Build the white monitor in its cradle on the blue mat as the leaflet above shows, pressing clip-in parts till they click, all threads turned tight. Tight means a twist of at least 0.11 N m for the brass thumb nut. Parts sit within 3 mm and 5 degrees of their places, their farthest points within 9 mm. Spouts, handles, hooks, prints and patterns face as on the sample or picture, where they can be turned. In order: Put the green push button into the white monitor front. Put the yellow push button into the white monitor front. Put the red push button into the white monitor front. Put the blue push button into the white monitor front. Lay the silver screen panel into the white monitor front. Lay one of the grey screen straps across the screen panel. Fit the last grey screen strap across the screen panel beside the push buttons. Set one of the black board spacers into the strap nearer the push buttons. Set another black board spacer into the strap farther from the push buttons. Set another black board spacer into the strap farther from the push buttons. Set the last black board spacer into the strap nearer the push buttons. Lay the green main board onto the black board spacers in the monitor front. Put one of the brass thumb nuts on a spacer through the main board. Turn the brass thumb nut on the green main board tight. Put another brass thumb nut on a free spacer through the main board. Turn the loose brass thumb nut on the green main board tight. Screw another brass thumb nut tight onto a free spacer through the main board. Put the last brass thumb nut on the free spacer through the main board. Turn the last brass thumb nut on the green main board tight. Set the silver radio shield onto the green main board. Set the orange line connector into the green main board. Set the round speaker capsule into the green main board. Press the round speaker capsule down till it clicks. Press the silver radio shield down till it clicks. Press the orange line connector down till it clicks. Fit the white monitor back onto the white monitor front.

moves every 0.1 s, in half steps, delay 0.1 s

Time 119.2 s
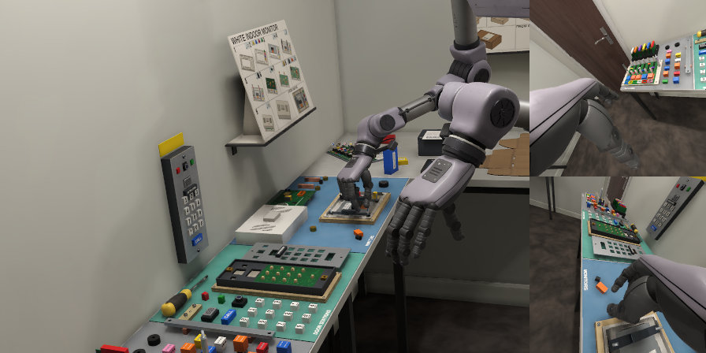C518 R549664663510598481414499450011t515528624i522565626m505544574r489540566l473538559e638589700 L551610478500600500593500536096t515512623i526395624m505394625r484394622l460398603e639578531

R486508463488534487500
R486508463490534487500
R485510461491532489500
R486510463491530489500
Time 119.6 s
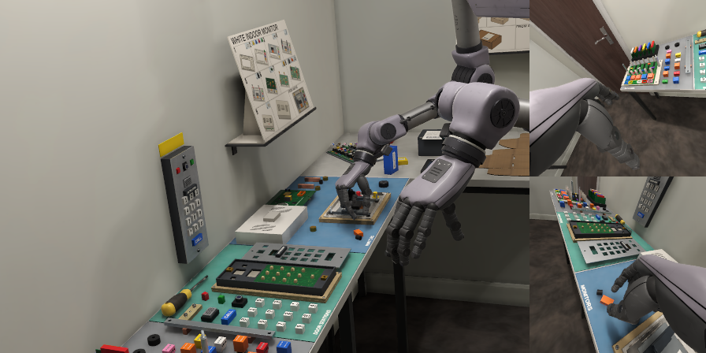C518 R546666654513595470404505472011t515528624i522565626m505544574r489540566l473538559e637591690 L551610478500600500593500536096t515512623i526395624m505394625r484394622l460398603e639578531

R490514469491526491500
R491516477493520493500
R497524488495512495500
R497528494498508498500
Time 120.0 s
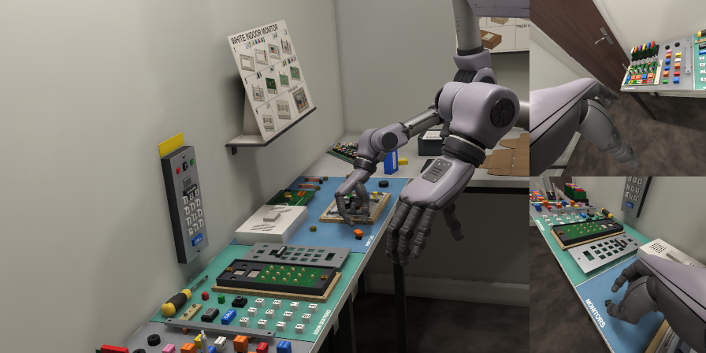C518 R544669648513592462401510489011t515528624i522565626m505544574r489540566l473538559e634592684 L551610478500600500593500536096t515512623i526395624m505394625r484394622l460398603e639578531

R500522498500504500500
hold
R500502500
hold
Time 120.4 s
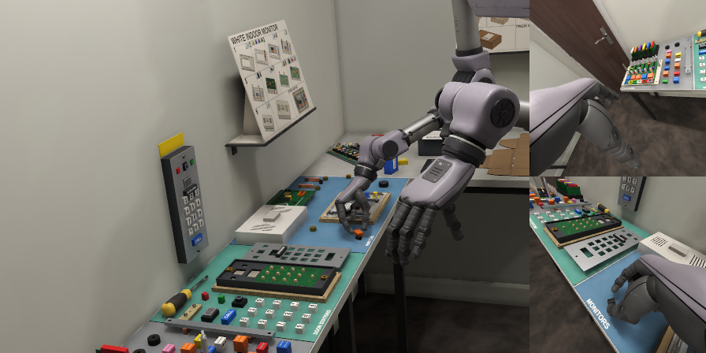C518 R543673647513591461401510491011t515528624i522565626m505544574r489540566l473538559e634592683 L551610478500600500593500536096t515512623i526395624m505394625r484394622l460398603e639578530

R500502500
hold
hold
R500504500500504500500
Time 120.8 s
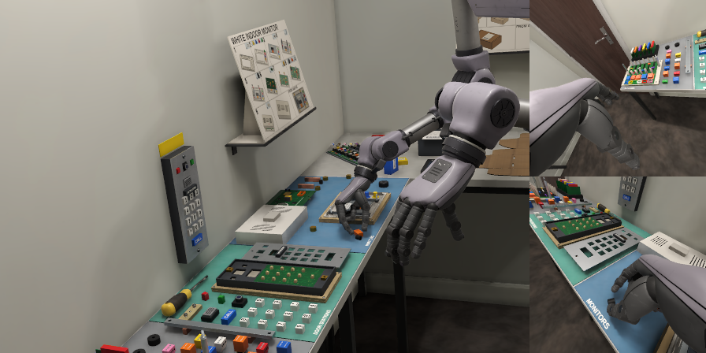C518 R543673647513591462401510491011t515528624i522565626m505544574r489540566l473538559e633592683 L551610478500600500593500536096t515512623i526395624m505394625r484394622l460398603e639578530

R500512500500506500500
R502518500500506500500
R500518500
R500514500500498500500
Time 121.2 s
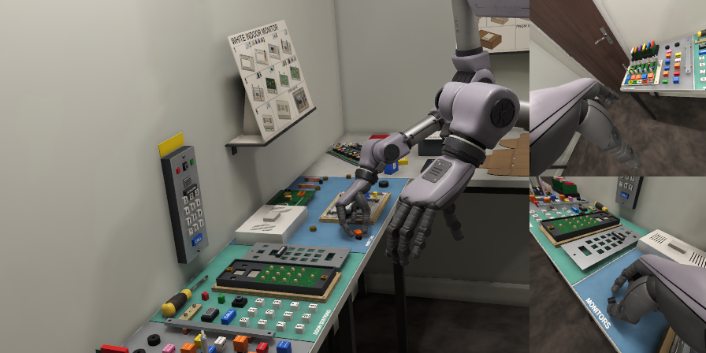C518 R544676647511591461401510495011t515528624i522565626m505544574r489540566l473538559e633592682 L551610478500600500593500536096t515512623i526395624m505394625r484394622l460398603e639578530

R498508500500492500500
R498504500500486500500
R500502500500480500500
R500502498500474500500i500501500
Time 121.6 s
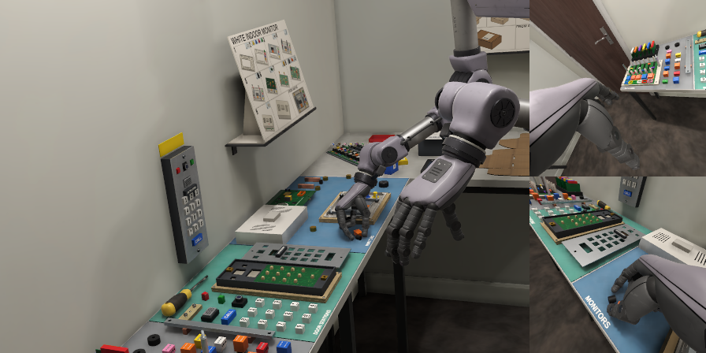C518 R543677647514591462401510488011t515528624i522564626m505544574r489540566l473538559e630593683 L551610478500600500593500536096t515512623i526395624m505394625r484394622l460398603e639578530

R498502498500472500500
R498502496500472498500
R500502498500476498500
R500502498500480500500i500502500
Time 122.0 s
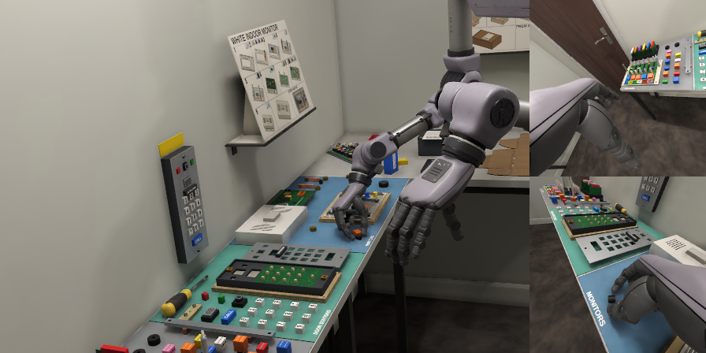C518 R543677647521591466406510468011t515528624i522564625m505544574r489540566l473538559e625593686 L551610478500600500593500536096t515512623i526395624m505394625r484394622l460398603e639578530

R500502498500484500500
R500502498500490500500
Ri500502501
hold
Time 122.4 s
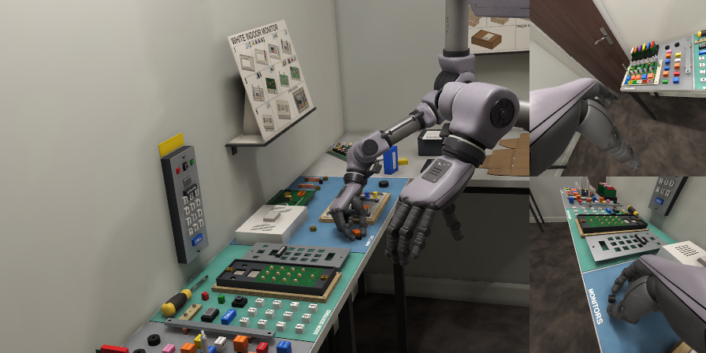C518 R543677647524592468409510459011t515528624i522564625m505544574r489540566l473538559e623593687 L551610478500600500593500536096t515512623i526395624m505394625r484394622l460398603e639578530

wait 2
Rt500503500i500499500
Rt500505500i500496500
R502504500
Rt500504500i500496500
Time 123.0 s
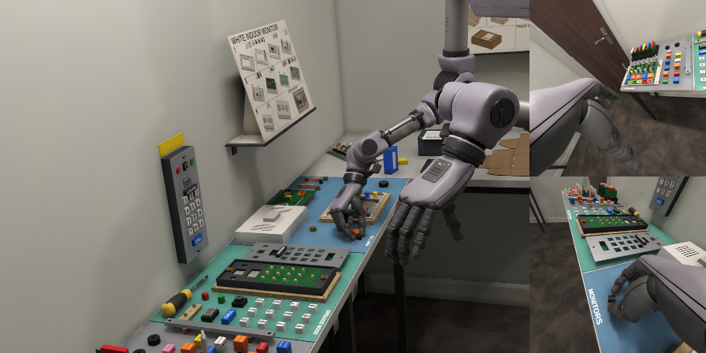C518 R542677647524592468409510459006t515532624i522562626m505544574r489540566l473538559e622593687 L551610478500600500593500536096t515512623i526395624m505394625r484394622l460398603e639578530

Rt500504500i500495500
Rt500504500i500495500
Rt500504500i499493500
Rt500504500i499492499
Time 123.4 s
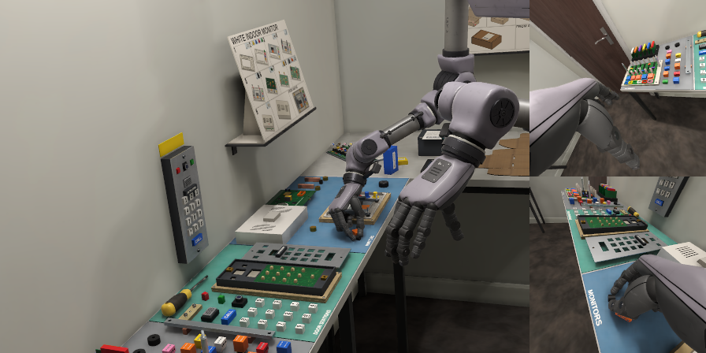C518 R542677647524592468409509459001t515536625i522560627m505544574r489540566l473538559e622593687 L551610478500600500593500536096t515512623i526395624m505394625r484394622l460398603e639578530

Rt500502499i499495498
Rt501506498i500492496m500500498r500500498l500500499
Rm500500497r500500497l500500497
Ri499492497m500500497
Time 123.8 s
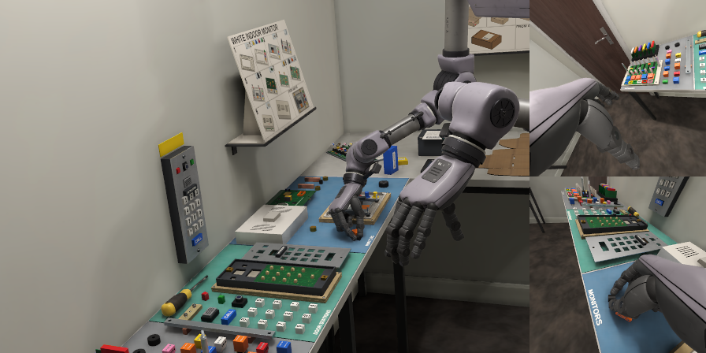C518 R543677647524591468409510459000t515537624i521558626m505544572r489540564l473538558e623593687 L551610478500600500593500536096t515512623i526395624m505394625r484394622l460398603e639578530

Rm500500497r500500497
Rm500500497r500500497l500500498
Rm500500497
hold
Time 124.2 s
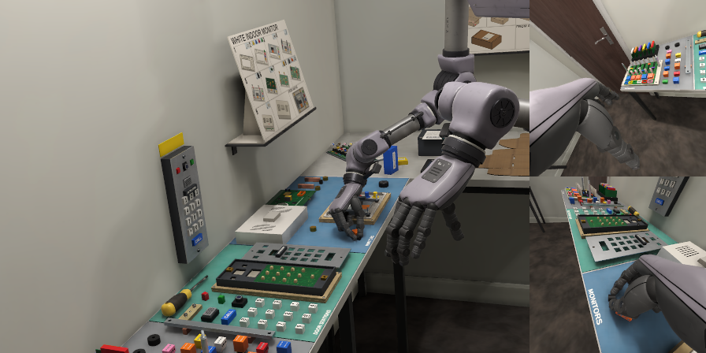C518 R543677647524591468409510459000t515537624i521558626m505544569r489540560l473538555e622593687 L551610478500600500593500536096t515512623i526395624m505394625r484394622l460398603e639578530

R502496500m500500498r500501498l500501499
R500482498502498502500
R496472497505496507500i499494499r500501499l500501499
R493478495508492513500t501504499r500500501
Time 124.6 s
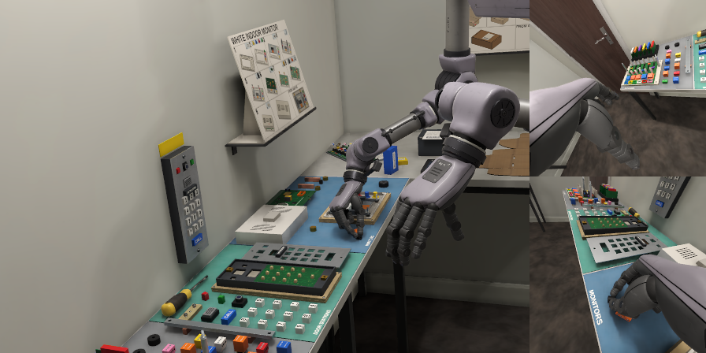C518 R542674647523593470410509458000t515540623i521552624m505544567r488541559l473539554e624593687 L551610478500600500593500536096t515512623i526395624m505394625r484394622l460398603e639578530

R497490494508488517500t500501500i500499500m500500501
R497496494511484523500t499497501i500502501m500500507r500499507l500498505
R495496495513482527500t500501501i500499501l500498506
R495496495515482528500t500503501i500498501r500499505
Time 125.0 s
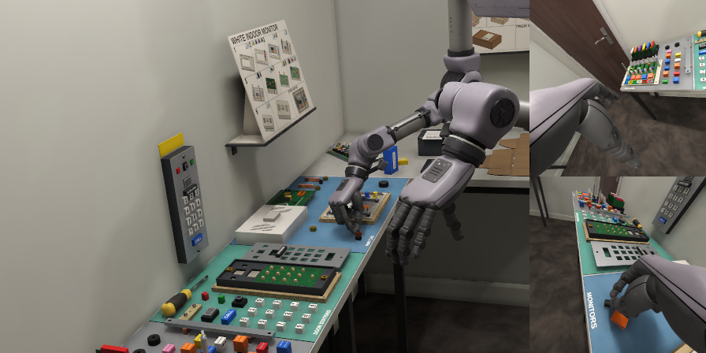C518 R541672646510597479414498448000t515539624i521554626m505544572r489540565l473537558e628593685 L551610478500600500593500536096t515512623i526395624m505394625r484394622l460398603e639578530

R497498494513484525500t500504500i500496500m500500502
R500498496508490515500t500504498i499494498
Rt500507498i499492497m500500497r500500497l500500498
R498500500t501505498i500494498
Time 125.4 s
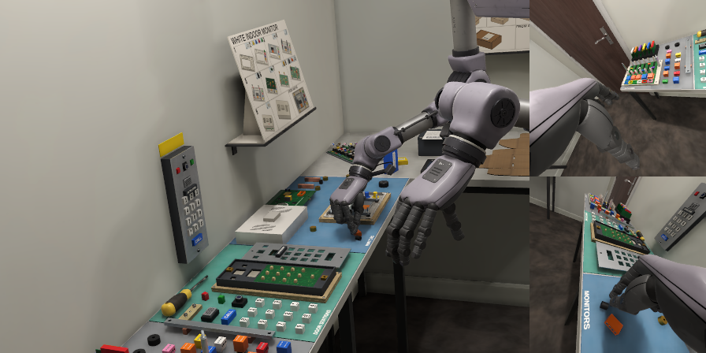C518 R540672646500599486419492442000t514541624i521550626m505544573r489540565l473537559e630593683 L551610478500600500593500536096t515512623i526395624m505394625r484394622l460398603e639578530

Rm500500497r500500497l500500497
R500500500m500500497r500500498
R500500502498504496500t501501499i500499499m500500499r500500499l500500499
R502500502495508493500t501494500i501507500m500500502r500500502l500500502
R502502502493510491500t501489500i501513500m500500505r500500504l500500503
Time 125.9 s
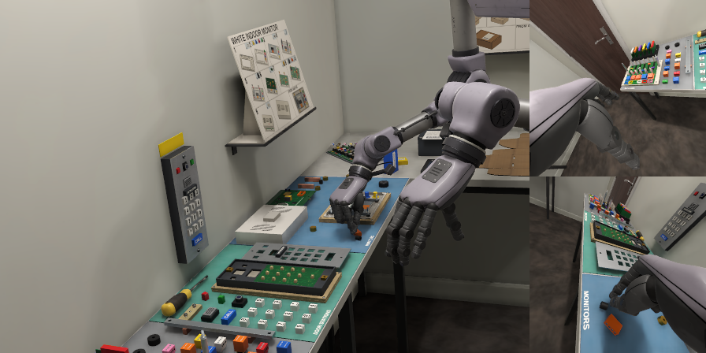C518 R540672646501599485418492443000t514540624i521551626m505544570r489540562l473537556e630593683 L551610478500600500593500536096t515512623i526395624m505394625r484394622l460398603e639578530

R502502504492512487500t500489500i501512500
R504502503490516485500i501508500
R504502503488516483500
R504504503490516483500
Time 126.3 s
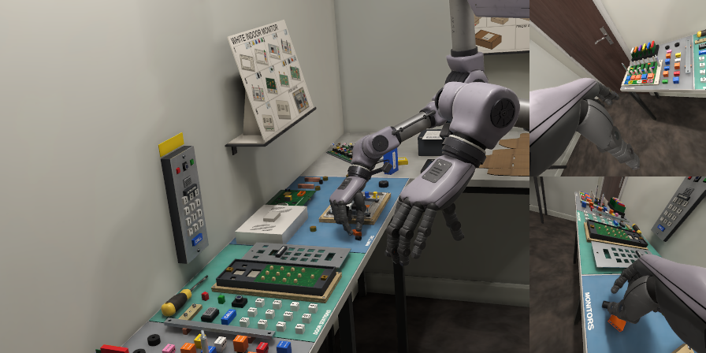C518 R541672646509597478412497452009t515529624i522564625m505544574r489540566l473537559e629593685 L551610478500600500593500536096t515512623i526395624m505394625r484394622l460398603e639578530

R500502504490514487500
R504502502493510491500
R506504503495508493500
R504504502
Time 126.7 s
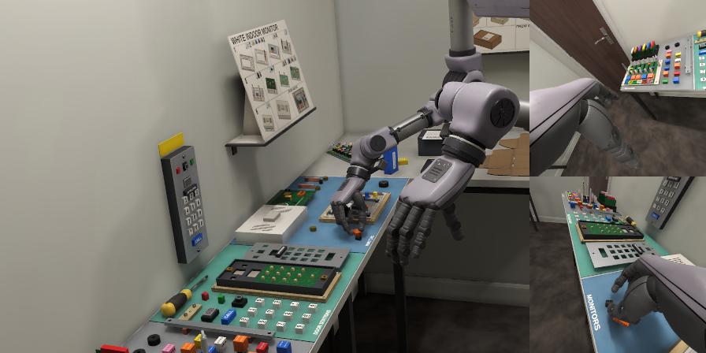C518 R542673646516594471408503461010t515529624i522564625m505544574r489540566l473537559e628593686 L551610478500600500593500536096t515512623i526395624m505394625r484394622l460398603e639578530

hold
hold
R500504498500496500500
R500510498500492500500
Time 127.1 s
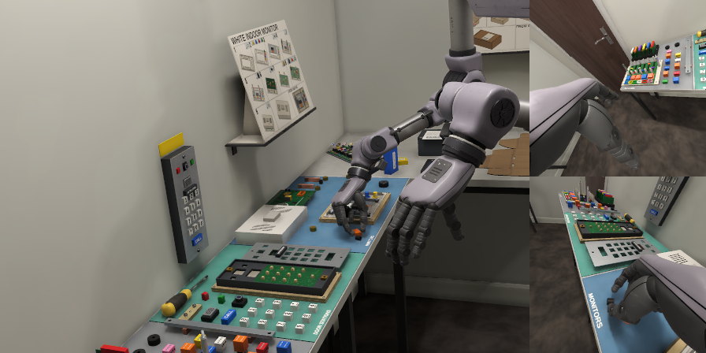C518 R543674646517594470408504461010t515529624i522564625m505544574r489540566l473537559e628593686 L551610478500600500593500536096t515512623i526395624m505394625r484394622l460398603e639578530

R500512498500492500500
R500512498500494500500
R500514498
R500514500500498500500
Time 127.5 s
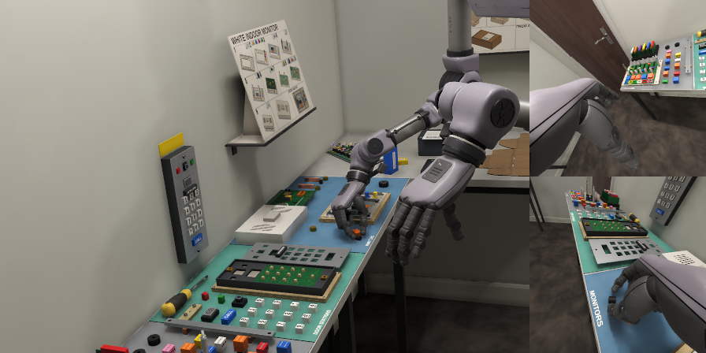C518 R543676646518594471410504457010t515529624i522564625m505544574r489540566l473537559e625593686 L551610478500600500593500536096t515512623i526395624m505394625r484394622l460398603e639578530

hold
R500504500
hold
R502504500t500500501
Rt499501501
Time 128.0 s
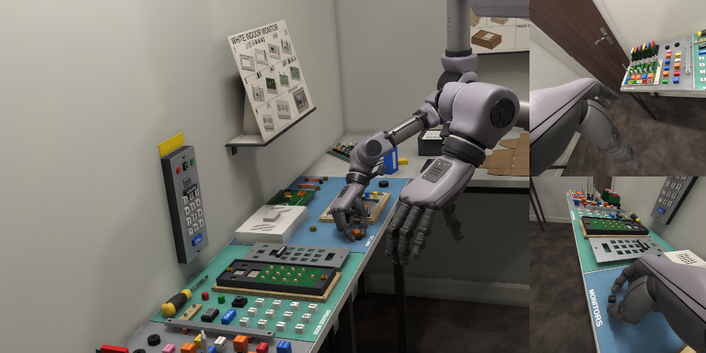C518 R542677646518594471410504456011t516528625i522564625m505544574r489540566l473537559e625593686 L551610478500600500593500536096t515512623i526395624m505394625r484394622l460398603e639578530

hold
Rt499502500i500499500
Rt499503499
R502504500t500507498i500495499m500500499r500500499l500500499
Rt500509498i500494498m500500497r500500497l500500498
Rl500500497
Rm500500497r500500497
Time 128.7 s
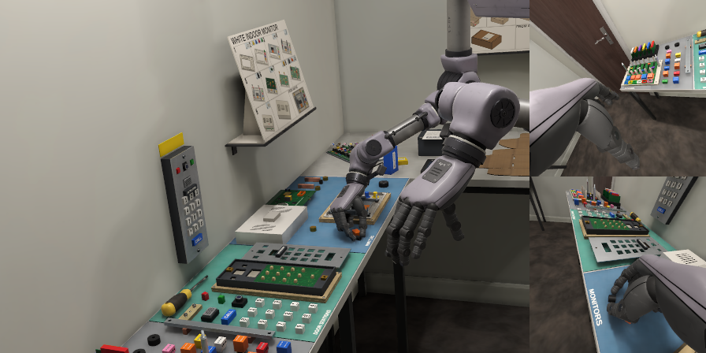C518 R543677646518594471410504456004t516532624i522559624m505544572r489540564l473537558e625593686 L551610478500600500593500536096t515512623i526395624m505394625r484394622l460398603e639578530

Rm500500497r500500497l500500498
Rm500500497l500500498
Rm500500497r500500497
Ri500499500m500500497r500501498l500501498
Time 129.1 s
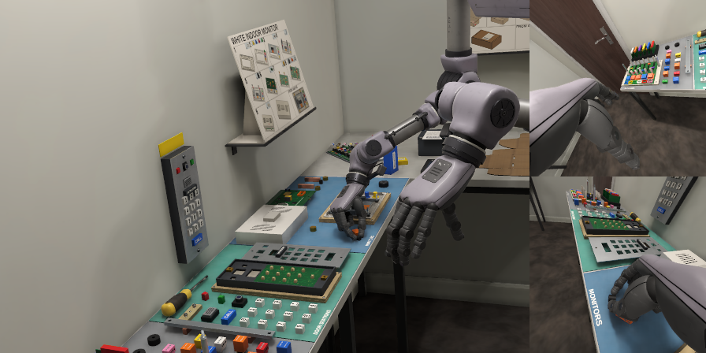C518 R542677646518594471410504456002t516534624i521558624m505544568r489540560l473537555e625593686 L551610478500600500593500536096t515512623i526395624m505394625r484394622l460398603e639578530

R502498498m500500497
R502492498r500501499
R500482496500498502500r500501499l500501499
R496476497503496506500t499500500i500501500m500500501r500501500l500501500
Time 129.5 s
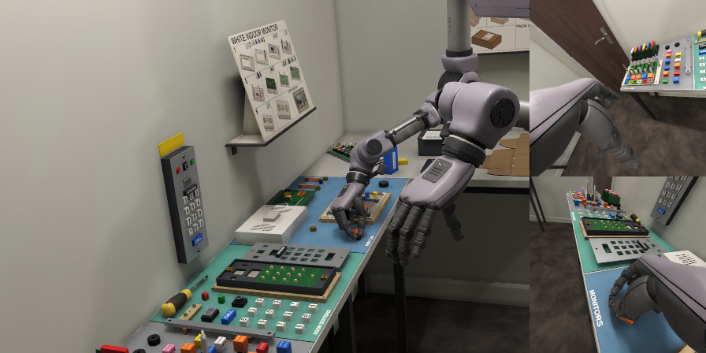C518 R543675646518594471410503456000t516536623i521558624m505544565r488541558l473538553e626593686 L551610478500600500593500536096t515512623i526395624m505394625r484394622l460398603e639578530

R495482495506492513500m500500502r500500501
R499490494508488519500l500500501
R501494494511484523500r500499501
R499496494513482527500m500500501r500500501l500500501
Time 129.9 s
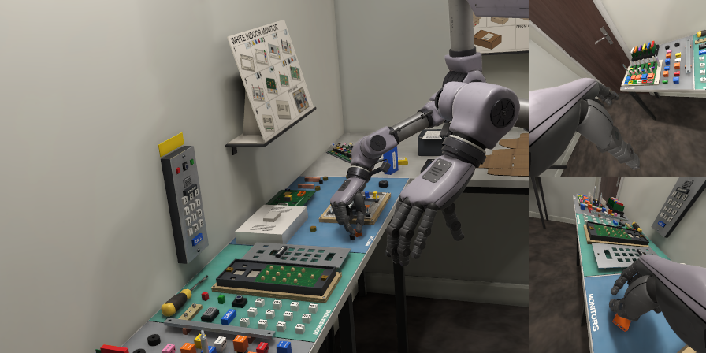C518 R542673645508597477414495448000t515536623i522559624m505544567r488541559l473539554e629593685 L551610478500600500593500536096t515512623i526395624m505394625r484394622l460398603e639578530

R499498494514482531500t500499501i500502502m500500507r500499507l500499506
R499498494514482531500t500501501i500500502
R499498494516480530500t500502501i500499501m500500505l500499504
R499498492513480529500t500503501i499495500r500500501
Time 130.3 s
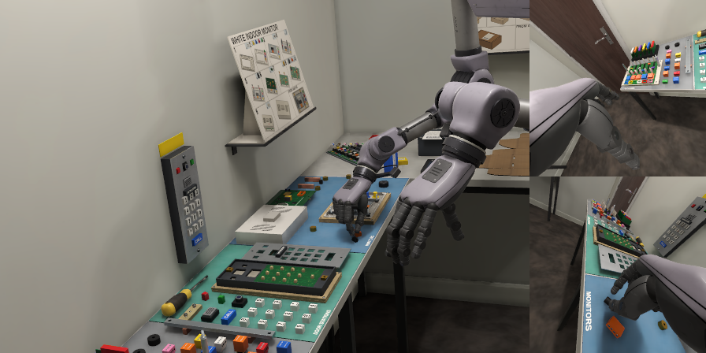C518 R541672644489599488425483436000t515537624i522560626m505544574r489540566l473538559e633592682 L551610478500600500593500536096t515512623i526395624m505394625r484394622l460398603e639578530

R499500492514480531500t500504500i499494500
R499500494511486523500t500505500
Rt500505500i499494500
Rt501503499i500496499
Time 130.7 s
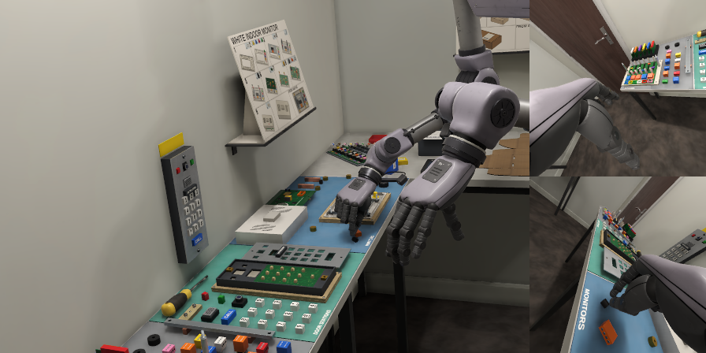C518 R540672643474596493435477427000t515541625i521554626m505544574r489540566l473538560e636592681 L551610478500600500593500536096t515512623i526395624m505394625r484394622l460398603e639578530

Rt501507498i499492497m500500497r500500497l500500498
R500496500500500500500t501505498i500494498
R500486500m500500497r500500497l500500497
R500480500m500500497r500500497
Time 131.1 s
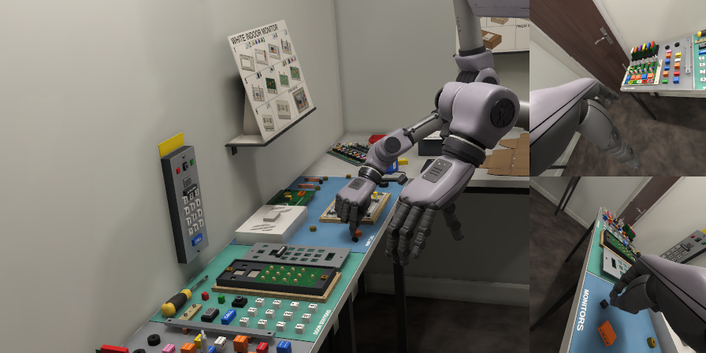C518 R540671643474596493435477427000t515542624i521552626m505544571r489540563l473538557e636592681 L551610478500600500593500536096t515512623i526395624m505394625r484394622l460398603e639578530

R500480500t501505499m500500497r500501498l500500498
R500486500r500501498l500501498
R500492500
hold
